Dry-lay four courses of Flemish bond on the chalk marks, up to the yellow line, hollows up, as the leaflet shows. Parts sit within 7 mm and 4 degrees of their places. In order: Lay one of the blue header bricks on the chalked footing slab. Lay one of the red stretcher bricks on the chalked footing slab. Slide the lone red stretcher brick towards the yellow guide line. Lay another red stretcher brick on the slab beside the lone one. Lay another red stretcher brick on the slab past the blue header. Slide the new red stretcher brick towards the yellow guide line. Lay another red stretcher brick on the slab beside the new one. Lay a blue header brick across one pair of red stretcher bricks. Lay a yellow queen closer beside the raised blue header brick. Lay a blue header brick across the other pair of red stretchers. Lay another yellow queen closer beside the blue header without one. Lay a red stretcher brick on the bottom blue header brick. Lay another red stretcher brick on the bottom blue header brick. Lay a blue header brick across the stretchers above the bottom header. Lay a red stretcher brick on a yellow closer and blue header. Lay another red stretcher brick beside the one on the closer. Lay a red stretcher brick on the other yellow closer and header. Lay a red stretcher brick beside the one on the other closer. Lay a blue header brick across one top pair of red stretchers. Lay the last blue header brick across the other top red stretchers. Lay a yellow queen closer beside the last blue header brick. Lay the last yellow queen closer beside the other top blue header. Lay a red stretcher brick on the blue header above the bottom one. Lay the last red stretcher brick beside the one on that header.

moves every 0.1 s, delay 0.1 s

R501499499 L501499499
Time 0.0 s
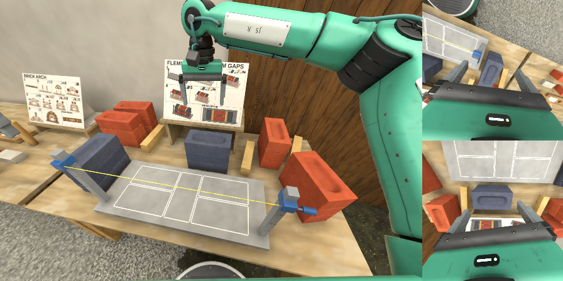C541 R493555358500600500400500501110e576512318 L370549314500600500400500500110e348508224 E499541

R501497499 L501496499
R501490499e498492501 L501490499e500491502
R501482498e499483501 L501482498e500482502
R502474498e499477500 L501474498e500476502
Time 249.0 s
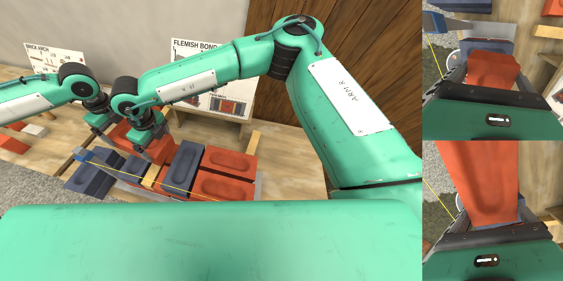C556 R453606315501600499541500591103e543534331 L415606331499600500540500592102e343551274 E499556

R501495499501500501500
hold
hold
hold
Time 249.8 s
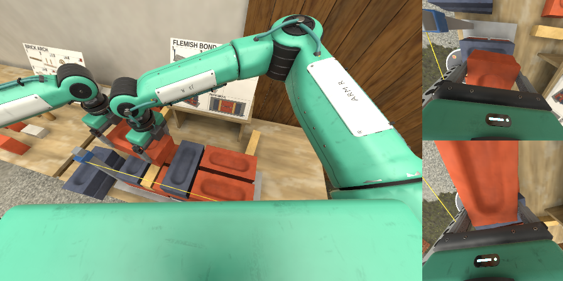C556 R452607313501600499538500592103e541534330 L413606328499600500537500593102e341551270 E499556

R492505481500494500500 L489504473500494500500
R493505483500494501500 L491504476500494500500
R496502488500496501500 L494502483500496500500
R498500493500497501500 L497499489500497499500
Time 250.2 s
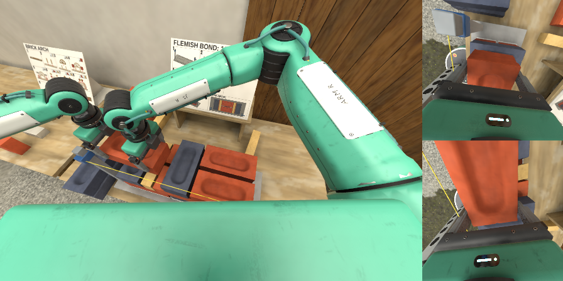C556 R449610308501600500532500595103e538536330 L409609320499600500530500595102e339552263 E499556

R499499495 L499498493
L500497496
R501496497
hold
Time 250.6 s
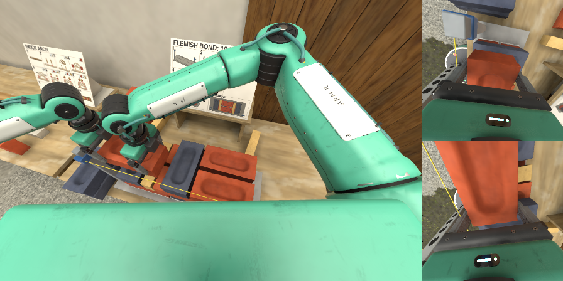C556 R448612306501600500530500596103e536537330 L408611318499600500528500596102e338553259 E499556

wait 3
R502495498
R503495498
hold
hold
R502495498
hold
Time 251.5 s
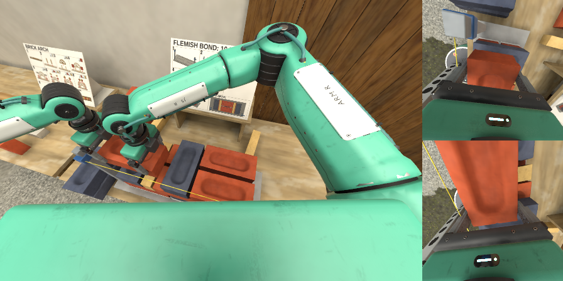C556 R448611306501600500530500595103e536537330 L408611318499600500528500596102e338553259 E499556

R502499498 L500499498
R502507498 L500506498
R502517497500500501500 L500517498
R502528497500500501500 L501528499
R502531496 L500531498
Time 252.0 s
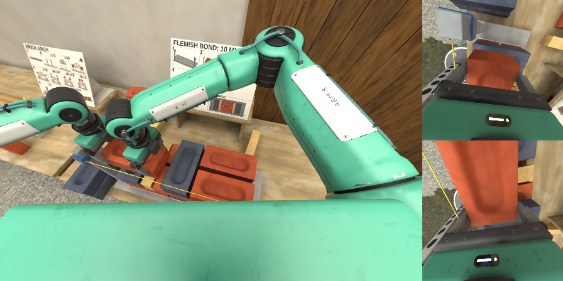C556 R448616306500600500530500596103e535539330 L408615318499600500528500596102e338554259 E499556

R501525494 L500526495
R501517488 L499517489
R500509481 L499509482
R500505481 L499505482
